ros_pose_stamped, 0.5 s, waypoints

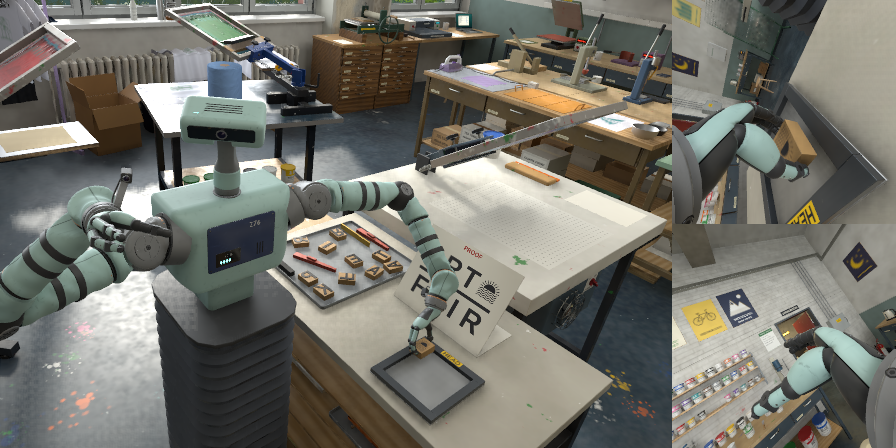R 395 -346 678, 88 48 3, 44 -82 35, 81, tips 13 -10 103, 18 89 104, 3 90 105. L 367 425 50, 34 -7 -94, -1 100 -8, 55, tips 13 -6 105, 18 -73 105, 3 -74 105. Base. Camera 1043 -560 1083, -65 58 -49, 63 77 9
right_pose: {position: {x: 0.3951, y: -0.3461, z: 0.6776}, orientation: {x: -0.633, y: -0.293, z: -0.715, w: 0.051}}
right_gripper: {position: 0.0806}
right_thumb: {thumb_x: 0.0126, thumb_y: -0.0103, thumb_z: 0.1033}
right_index: {index_x: 0.0178, index_y: 0.0890, index_z: 0.1043}
right_middle: {middle_x: 0.0034, middle_y: 0.0896, middle_z: 0.1053}
left_pose: {position: {x: 0.3672, y: 0.4249, z: 0.0502}, orientation: {x: -0.014, y: 0.984, z: -0.038, w: 0.172}}
left_gripper: {position: 0.0549}
left_thumb: {thumb_x: 0.0126, thumb_y: -0.0058, thumb_z: 0.1046}
left_index: {index_x: 0.0179, index_y: -0.0728, index_z: 0.1054}
left_middle: {middle_x: 0.0033, middle_y: -0.0738, middle_z: 0.1051}
base: {forward: 0.0000, left: 0.0000, turn_left: 0.000}

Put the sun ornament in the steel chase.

right_pose: {position: {x: 0.3960, y: -0.3459, z: 0.6773}, orientation: {x: -0.633, y: -0.292, z: -0.715, w: 0.051}}
left_pose: {position: {x: 0.3661, y: 0.4251, z: 0.0257}, orientation: {x: -0.014, y: 0.984, z: -0.038, w: 0.172}}
left_gripper: {position: 0.0398}
left_thumb: {thumb_x: 0.0136, thumb_y: -0.0281, thumb_z: 0.1015}
left_index: {index_x: 0.0176, index_y: -0.0603, index_z: 0.1046}
left_middle: {middle_x: 0.0035, middle_y: -0.0657, middle_z: 0.1041}
base: {forward: 0.0001, left: 0.0001, turn_left: 0.000}
